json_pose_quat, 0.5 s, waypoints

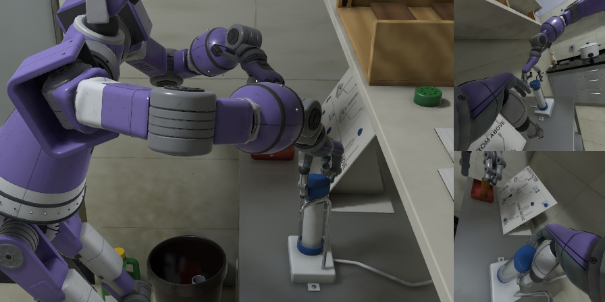R 508 -138 195, -1 0 -100, 68 74 -1, 68, tips 14 5 125, 24 88 126, 6 88 126, -10 40 66. L 412 83 235, -2 -50 -87, -54 74 -41, 80, tips 15 1 125, 24 -94 126, 6 -94 125, -10 -40 66. Base. Camera 314 -1234 890, 1 87 -49, 100 -1 0
{"right": {"position": [0.508, -0.138, 0.195], "rotation": [0.002, -0.364, -0.931, 0.003], "gripper": 0.068, "thumb": [0.014, 0.005, 0.125], "index": [0.024, 0.088, 0.126], "middle": [0.006, 0.088, 0.126], "ring": [-0.010, 0.040, 0.066]}, "left": {"position": [0.412, 0.083, 0.235], "rotation": [0.082, 0.269, -0.928, 0.244], "gripper": 0.080, "thumb": [0.015, 0.001, 0.125], "index": [0.024, -0.094, 0.126], "middle": [0.006, -0.094, 0.125], "ring": [-0.010, -0.040, 0.066]}, "base": [0.000, 0.000, 0.000]}

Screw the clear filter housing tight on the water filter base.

{"right": {"position": [0.508, -0.139, 0.195], "rotation": [0.001, 0.018, -1.000, 0.001]}, "left": {"index": [0.024, -0.094, 0.125], "middle": [0.006, -0.095, 0.125]}}
